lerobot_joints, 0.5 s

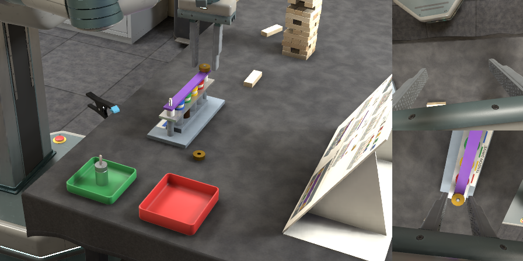R joints 100 33 -93 108 -82 90 164, 569 -130 116, 0 0 -100, -100 -1 0, 41. L joints 96 38 -79 128 -77 98 -89, 455 147 151, 0 0 -100, 0 100 0, 128. Torso joints 534. Camera 1017 -1491 843, -27 79 -54, 94 34 2
{"right_j1.pos": 100.0, "right_j2.pos": 32.9, "right_j3.pos": -93.1, "right_j4.pos": 107.5, "right_j5.pos": -81.7, "right_j6.pos": 89.9, "right_j7.pos": 163.6, "right_grip.pos": 32, "left_j1.pos": 96.3, "left_j2.pos": 38.2, "left_j3.pos": -79.3, "left_j4.pos": 127.6, "left_j5.pos": -77.1, "left_j6.pos": 98.5, "left_j7.pos": -89.2, "left_grip.pos": 100, "t1.pos": 534.4}

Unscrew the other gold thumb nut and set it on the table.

{"right_j1.pos": 99.3, "right_j2.pos": 33.1, "right_j3.pos": -93.2, "right_j4.pos": 107.6, "right_j5.pos": -82.0, "right_j6.pos": 89.3, "right_j7.pos": 163.4, "right_grip.pos": 1, "left_j1.pos": 96.3, "left_j2.pos": 38.2, "left_j3.pos": -79.3, "left_j4.pos": 127.6, "left_j5.pos": -77.1, "left_j6.pos": 98.5, "left_j7.pos": -89.2, "left_grip.pos": 100, "t1.pos": 534.4}
